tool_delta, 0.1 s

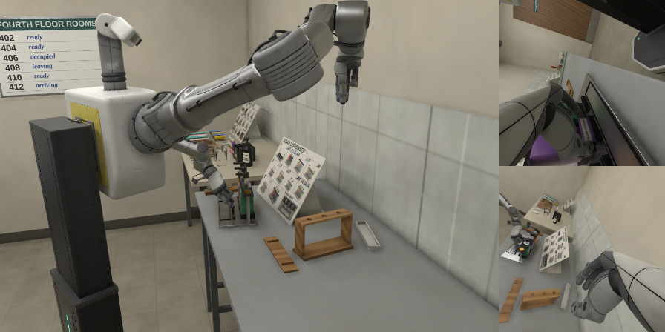R 257 152 1115, -1 100 0, 23 0 97, 32, tips 15 26 134, 26 74 135, 7 75 136, -11 44 71. L -96 656 1584, 64 77 2, -11 7 99, 29, tips 13 -19 134, 17 -79 135, 7 -49 67, -11 -46 60. Base. Camera 1550, -1 30 96, 100 3 0

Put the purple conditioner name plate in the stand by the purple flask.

R500500500500500500501t500500500r500501499 L502500502500500500485t497482496i501517496m500500500r500501501 B500500500
